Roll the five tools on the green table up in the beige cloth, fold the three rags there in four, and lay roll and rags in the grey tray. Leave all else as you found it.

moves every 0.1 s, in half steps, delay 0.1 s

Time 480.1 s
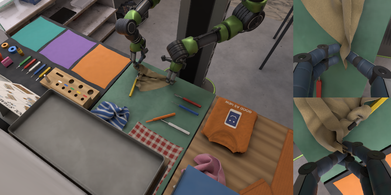C557 R481721443494595468424475440000t500500642i512508648m488493642e517647521 L526726418482597483547524585020t500519646i512482646m488482646e605651448

Lm500498500
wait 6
L499500502
hold
hold
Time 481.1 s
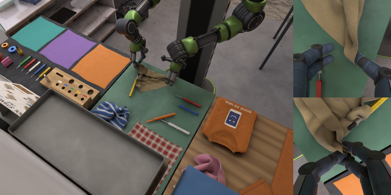C557 R481721443494595468424475440000t500500642i512508648m488493642e517647521 L526726418482597483547524585027t500522645i512479646m488479646e605651448

hold
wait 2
L510478493495496504500
L520458487491490508500
L522450484489488512500
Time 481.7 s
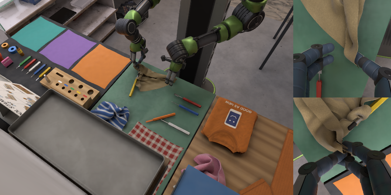C557 R481721443494595468424475440000t500500642i512508648m488493642e517647521 L527724418481596481546526585027t500522645i512479646m488479646e608651449

L516456485489484512500
L502470487494480508500
L492482487502474504500
L478490486506470502500
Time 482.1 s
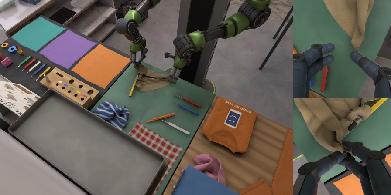C557 R481721443494595468424475440000t500500642i512508648m488493642e517647521 L529717415478594474536533588027t500522645i512479646m488479646e612650451

L469492484509468502500
L462492481509466502500
L456492479510466503500
L450494480510468503500
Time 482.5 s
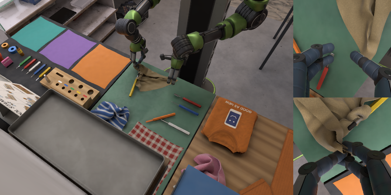C557 R481721443494595468424475440000t500500642i512508648m488493642e517647521 L524716412482595475517528594027t500522645i512479646m488479646e606651449

L444494478509468502500
L441496478509468502500
L440496480509468502500
L440496480510468503500
